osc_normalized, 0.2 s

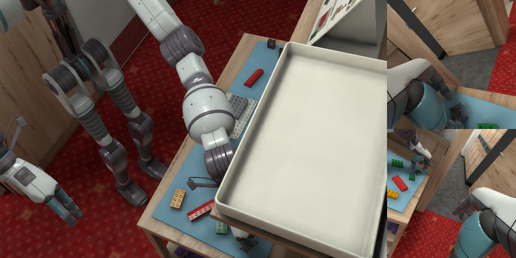R 428 -436 249, 1 0 -100, 100 1 1, 119, tips 21 -14 152, 30 130 154, 6 130 155. L 834 -173 55, 9 0 -100, -86 50 -8, 27, tips 21 -25 153, 22 -91 154, 9 -55 93. Base. Camera 1048 -470 1096, -44 40 -80, 78 62 -12

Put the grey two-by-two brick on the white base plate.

[0.000, 0.000, 0.000, 0.000, 0.000, 0.000, -1.00, 0.000, 0.000, 0.000, 0.000, 0.000, 0.000, 0.000, 0.000, 0.000, 0.015, -0.018, -0.073, -0.013, 0.082, 0.004, 0.53, 0.000, 0.000, 0.000, 0.000, 0.000, 0.000, 0.000, 0.000, 0.000, 0.000, 0.000, 0.000]
